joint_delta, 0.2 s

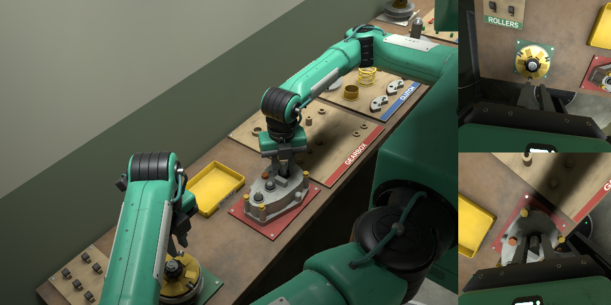R joints 78 22 -85 115 -100 95 -44, 451 -12 80, -1 0 -100, -69 -72 1, 28. L joints 94 76 -87 127 -85 95 51, 439 359 175, 0 0 -100, -1 -100 0, 19. Torso joints 610. Base. Camera -32 628 880, 54 -51 -67, -75 -66 -10

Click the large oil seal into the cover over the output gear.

R491500492496489491496488 L499499500498500500499500 B500500500
